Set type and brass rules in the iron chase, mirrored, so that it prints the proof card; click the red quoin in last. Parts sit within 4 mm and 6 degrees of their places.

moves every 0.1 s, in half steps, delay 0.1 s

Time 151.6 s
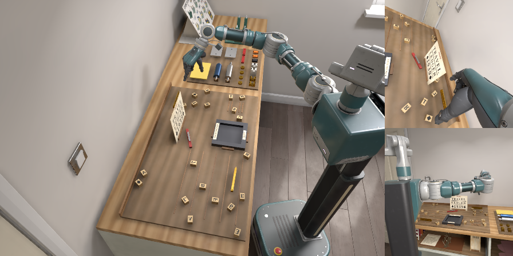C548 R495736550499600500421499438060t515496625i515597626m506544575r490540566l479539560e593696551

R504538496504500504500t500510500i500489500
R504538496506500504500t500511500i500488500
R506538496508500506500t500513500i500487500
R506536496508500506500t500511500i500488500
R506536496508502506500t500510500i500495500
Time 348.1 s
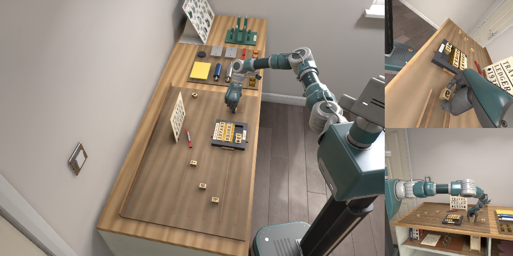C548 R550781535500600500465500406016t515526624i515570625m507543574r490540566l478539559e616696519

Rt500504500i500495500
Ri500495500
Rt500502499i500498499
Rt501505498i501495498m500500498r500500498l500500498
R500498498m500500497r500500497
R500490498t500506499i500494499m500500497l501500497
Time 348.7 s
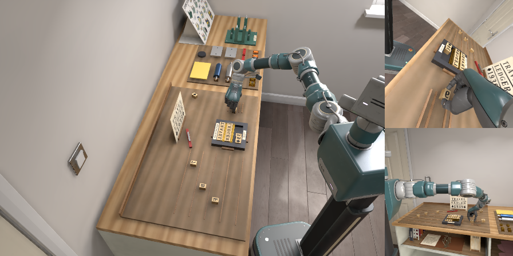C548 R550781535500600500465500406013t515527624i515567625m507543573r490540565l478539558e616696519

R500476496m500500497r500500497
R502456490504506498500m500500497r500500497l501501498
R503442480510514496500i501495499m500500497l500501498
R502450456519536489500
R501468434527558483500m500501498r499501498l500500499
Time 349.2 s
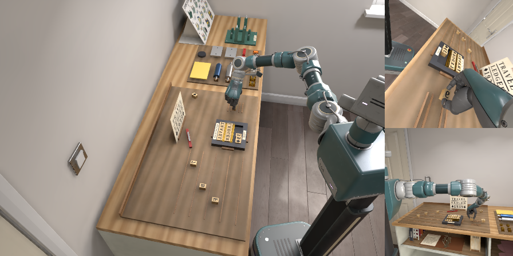C548 R550772532504600507454508412012t515528624i515567625m507543568r491540560l479540554e625694518

R500482420525572481500e559470489
R498488418519576485500
R498492418508580492500
R502494420502580498500
R505496428498574508500
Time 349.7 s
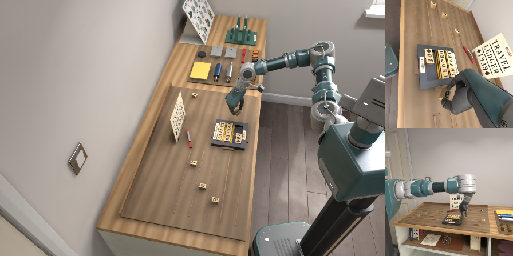C548 R551769512522597511412525461013t515528624i515567625m507544566r490541559l479540554e636684515

R507500434495568514500e529474487
R507502440495562520500e537494488
R507502444497556526500e543514488
R506504448499548528500e545536488
R504512460501536522500e532546494
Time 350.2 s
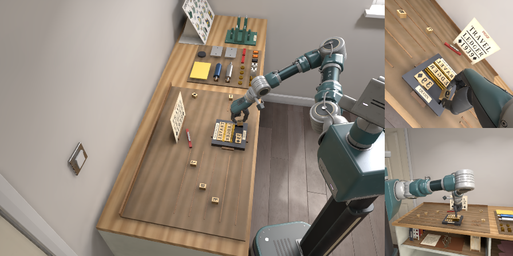C548 R552769498509600500401509506013t515528624i515567625m507544566r490541559l479540554e646684512

R501520476501524514500e518540499
R498514490502512508500
hold
R500500498
hold
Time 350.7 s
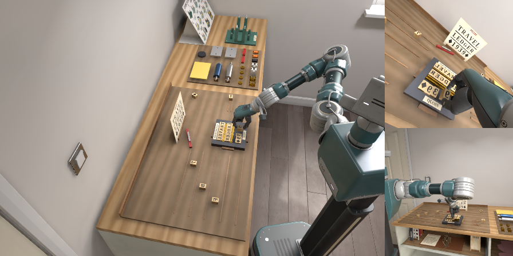C548 R552772494500600500402500521013t515528624i515567625m507544566r490541559l479540554e649690511

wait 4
R498502498
hold
R498500498
hold
hold
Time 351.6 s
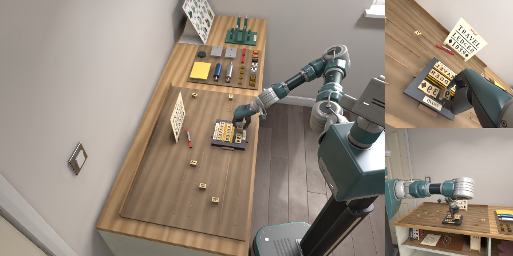C548 R552772494500600500402500521013t515528624i515567625m507544566r490541559l479540554e648690512

R498504496500502500500
R496508494498504500500
R496516496498504500500
R500524498
R502526498
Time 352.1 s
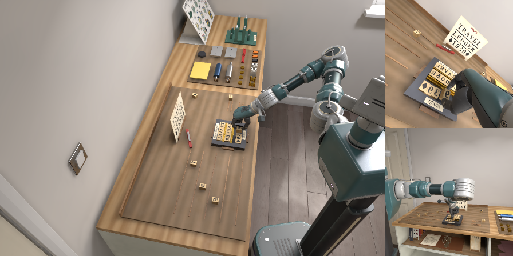C548 R551775493500600499403500523013t515528624i515567625m507544566r490541559l479540554e647692512

R500522496
R500514494
R502508492
R502504492
Rt501504499i501496499
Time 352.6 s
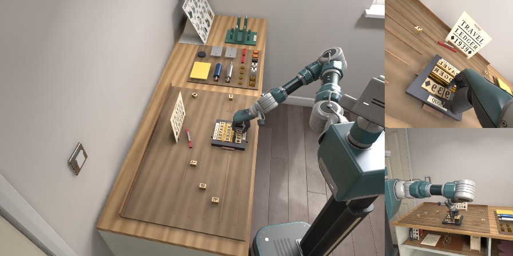C548 R552779492500600499403500523013t515528624i515567625m507544566r490541559l479540554e646693513

Rt500501500i500499500
Rt500499500i500501500
Rt500499500i500501500
Rt500498500i500502500
Rt500497500i500502500
Rt500497500i500502500
Rm500499504r500500502l500500502
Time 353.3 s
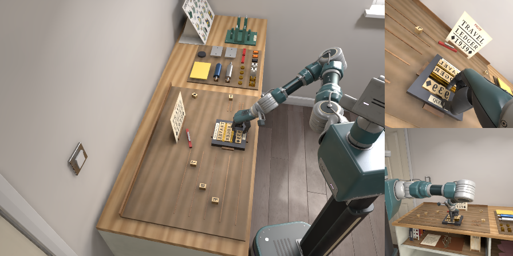C548 R552779492500600499403500523018t515524624i515570625m507544566r490541559l479540554e646693513

Rt500498500m500500505
Rm500500506
Rr500500502l500500502
hold
Rm499500502r500500502l500500502
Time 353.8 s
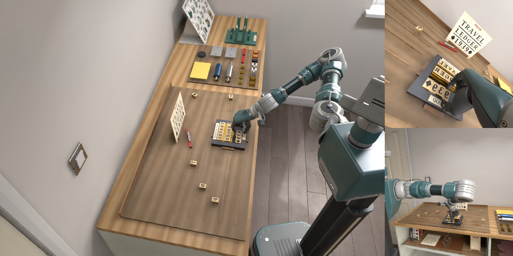C548 R552779492500600499403500523020t515522624i515571625m506544573r490541563l478540557e646693513

R500498498r500500502
R500490498r500500502
R500480500500502500500r500500502l501500501
R499468514500510500500
R496460534500522500500t501498500i500502500r500499501l501499501
R495464562500540500500e516508493
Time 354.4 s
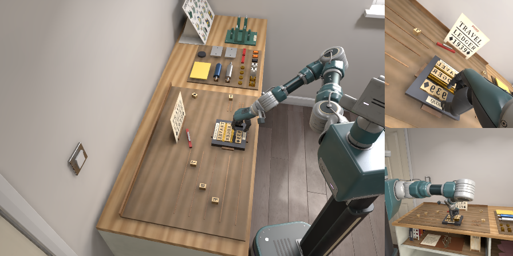C548 R551773496500600499405500530021t515522624i515571625m506544574r490541566l479540559e648691512

R496476584502552500500
R496486594502558500500t500499500
R495490598502562498500
R493494598502562498500
R493496596502562498500e467516512
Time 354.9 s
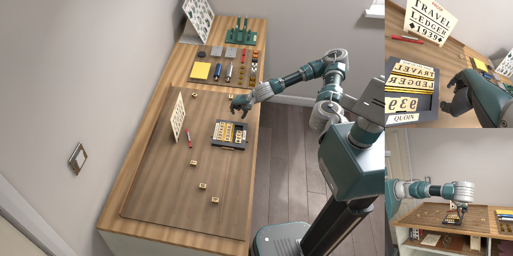C548 R550769520500600500431500573023t515520624i516573625m506544574r490540566l479539559e647695512

R495500598502560498500e461516514
R493502598502560500500e455516514
R493506598502560500500e449510516
R495508596502560498500e437506517
R496514588502556498500
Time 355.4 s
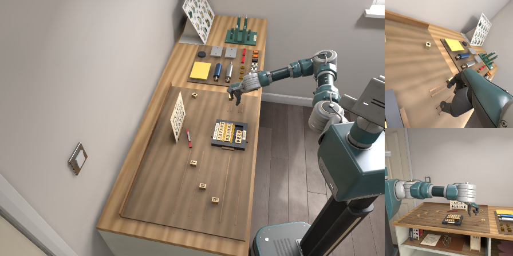C548 R549770543500600500474500596023t515520624i516573625m506544574r490540566l479539559e635698516

R496516578502550498500
R497520558502538498500
R500522536502524498500
R501516516502512500500
hold
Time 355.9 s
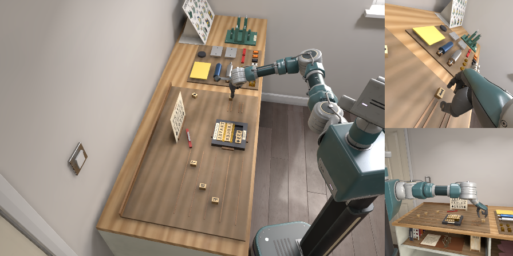C548 R548775559502600500508500600023t515520624i516573625m506544574r490540566l479539559e624698518

hold
hold
hold
hold
R496510500
R492520502500498502500
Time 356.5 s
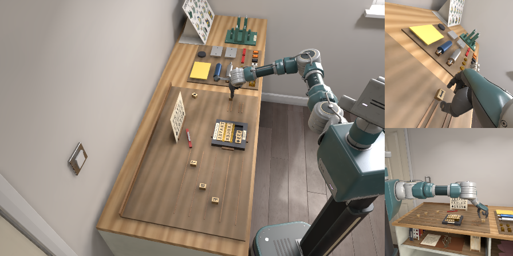C548 R548775559501600500509500600023t515520624i516573625m506544574r490540566l479539559e623698518

R494526502
R498524500t500503500i500497500
R502514498t500505500i500495500
R502504496t500505500
Rt499504500i499495500
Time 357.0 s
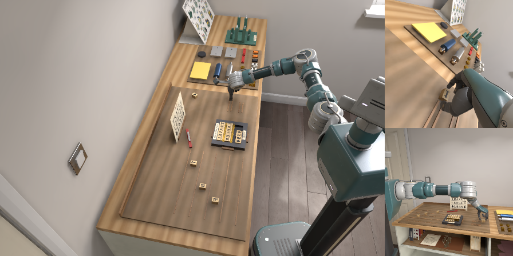C548 R547781560500600500508500600018t515524624i516570626m506544574r490540566l479539559e621698518

Rt499504500i499495500
Rt500504500
Rt500501499i500497499
Rt501505499i501494498m500500498r500500498l500500499
R500498498m500500497r500500497l500500497
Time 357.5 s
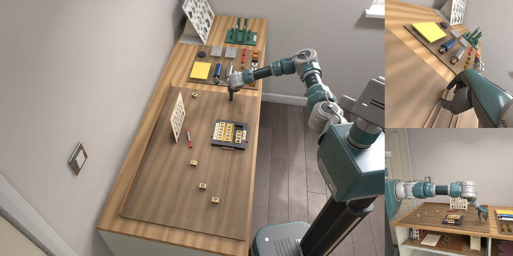C548 R547781560500600500508500600014t515526624i515566625m506544574r490540565l479539559e621698518

R500488498t501506499m500500497r500500497
R500476498m500500497r500500497l501500498
R502458494498494500500m500500497r500500497l501501498
R503444488496480500500m500500497l500501498e534508496
R503452478490454500500
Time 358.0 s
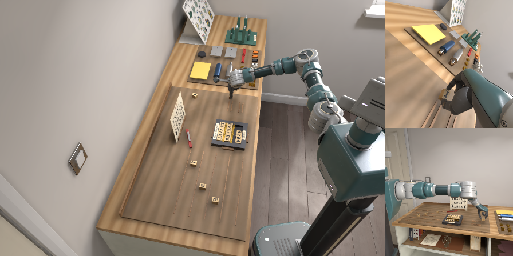C548 R547775559501600499505501600014t515526624i515565625m506544569r490540561l479540555e625698518

R504470466484428499500m500500497r500501499l500500499
R504482460484414495500
R502486458484412493500e543500490
R500490456486410493500r500501499e532504492
R500492456488410493500e518504495
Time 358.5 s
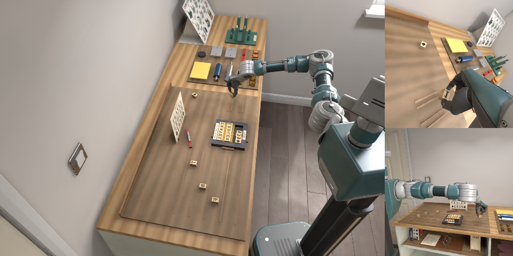C548 R548769550509599489443514581014t515526624i515566625m506544566r490541560l478540554e638699515

R502492456492410492500e506502498
R502494454494410492500e494504502
R502496454496408492500e494504502
R502496452498408492500e488506503
R504496452500408494500e480514505
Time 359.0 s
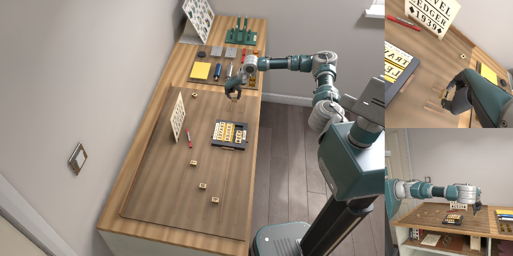C548 R549767540523597497404523515013t515526624i515566625m506544566r490541559l478540554e639699515

R502496452500408496500
R504496452500408496500
R506498452500408498500
R506498454500408500500
R508498454498410500500e476508505
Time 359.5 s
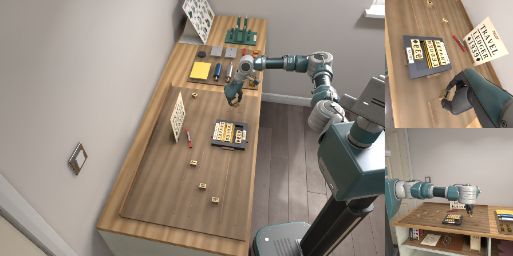C548 R550767528520597516424526441013t515526624i515566625m506544566r490541559l478540554e634700516

R508498454496410500500
R508498454494410502500
R508500456494410502500
R508500456494410502500
R508500458492410500500
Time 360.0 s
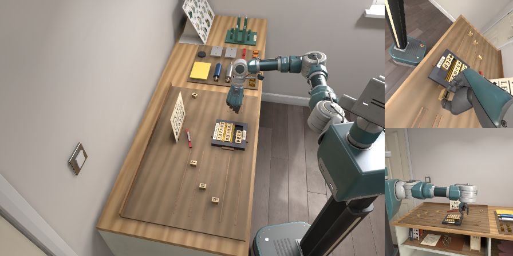C548 R551767518502597523490523403013t515526624i515566625m506544566r490541559l478540554e627700518

R508500458490410498500e456500504
R506502458488410495500
R504502460488410493500
R504504460488410489500
R504504460489412487500
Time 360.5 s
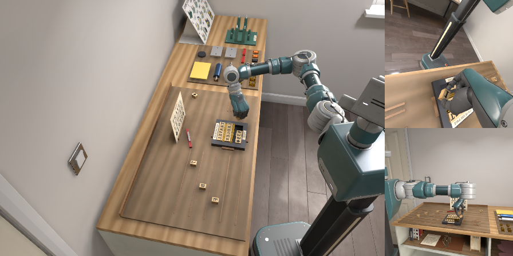C548 R552767507491599510564513424013t515526624i515566625m506544566r490541559l478540554e614699519

R504506462491418486500
R504508466493426486500
R503514474494446490500
R503520484496468494500
R502516492
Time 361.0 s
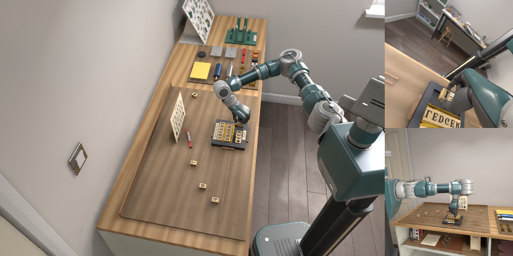C548 R552771498500600500597500478013t515526624i515566625m506544566r490541559l478540554e601697517

R502506496500496500500
hold
hold
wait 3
R504498498
hold
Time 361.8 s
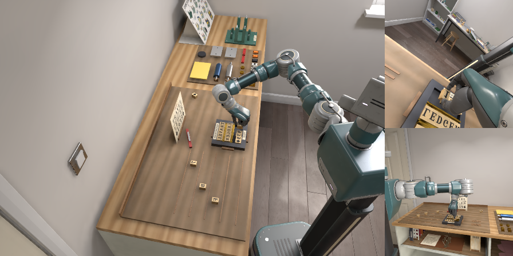C548 R552772498500600499598500479013t515526624i515566625m506544566r490541559l478540554e601697517

hold
R502498498
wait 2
R502502500498500502500
R502508502494500504500
R504518502
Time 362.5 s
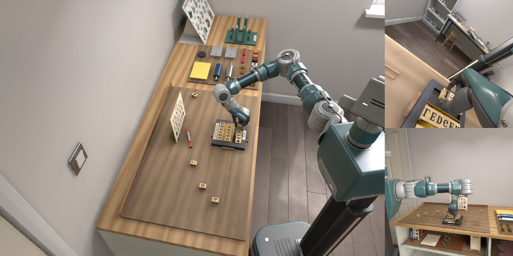C548 R553772498499600497598501479013t515526624i515566625m506544566r490541559l478540554e602698517

R504524500498500502500
R502526498
R502522498
R502516494
R504508492
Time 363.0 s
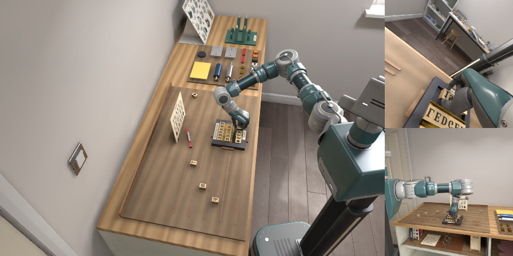C548 R553778498498600497598501479013t515526624i515566625m506544566r490541559l478540554e600698517

R504502492
Rt500505499i501496500
Rt500502500i500499500
Rt500499500i500501500
Rt500498500
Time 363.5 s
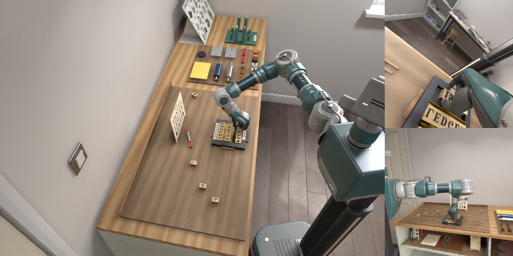C548 R553779498498600497598501479014t515526624i515567626m506544566r490541559l478540554e600698517

Rt500498500i500502500
Rt500497500i500502500
Ri500503500m500500501r500500501l500500501
Rm500501503r500499503l500500502
Ri500502500m500500506r500499505l500500503
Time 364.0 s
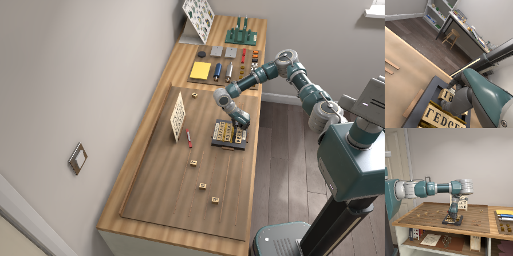C548 R553779498498600497598501479020t515523624i515570625m506544567r490541560l478540555e600698517

Rr500499505
Rm500499504r500500502l500500502
Rm500500502r500500502l500500502
Rm500500502
hold
Rl501499501
hold
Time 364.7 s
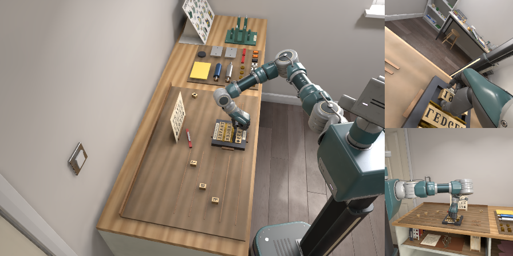C548 R553779498498600497598501479020t515522624i515571626m506543574r490540566l479539559e600698517

R502490498
R502478500500502500500
R496466506502514504500
R487462517504532508500t500498500i499502500
R476466531505554512500
R466476540507570514500
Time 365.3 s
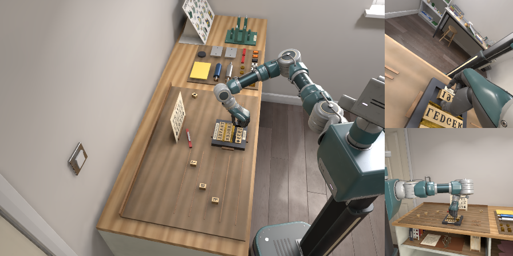C548 R551772500494600499594505465022t515521624i515572626m506543574r490540566l479539559e605697518

R462484546511580515500
R462488548513582513500e518506501
R460490546514582511500e512506499
R458490546512582507500e504504498
R458492548512582505500e494502498
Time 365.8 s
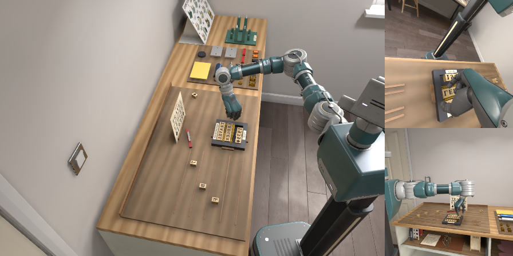C548 R539768515489598517540520411023t515521624i515573626m506544574r490540566l479539559e609698518

R458496548510582502500
R456496548508582500500
R456496550506582500500
R456496550506582500500
R455498552504582500500
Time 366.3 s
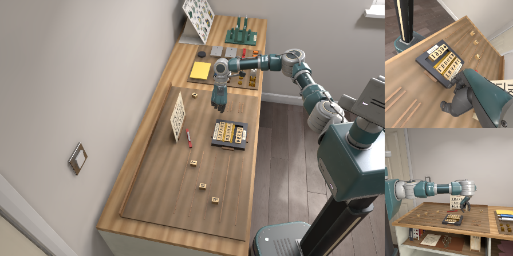C548 R529768527504597525477526406023t515521624i515573626m506544574r490540566l479539559e605698518

R457498552502582500500
R457498552500582502500
R457500552498582504500
R457500552498582506500
R459502554498582506500
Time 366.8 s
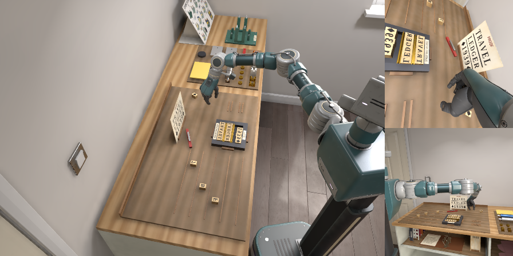C548 R518768541520597515420525446023t515521624i515573626m506544574r490540566l479539559e598697517

R461502552498582508500
R461506552499582512500
R461506552501582514500
R464508550503580516500
R466510548505580516500e472498493
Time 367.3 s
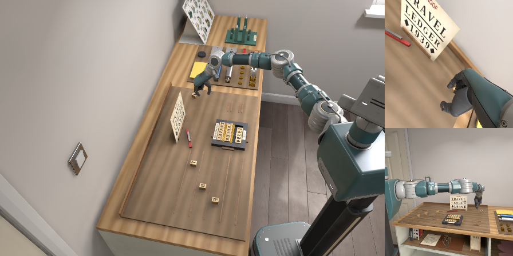C548 R507769555516599499402516514023t515520624i515573626m506544574r490540566l479539559e593698516

R468514545507574516500
R470518539509568516500
R479522527509550512500
R487522515508534508500
R496514506504518504500
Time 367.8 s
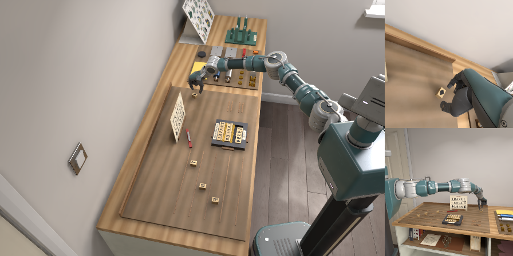C548 R498774566501600499424502565023t515520624i515573626m506544574r490540566l479539559e586698513

Re484496495
hold
hold
hold
hold
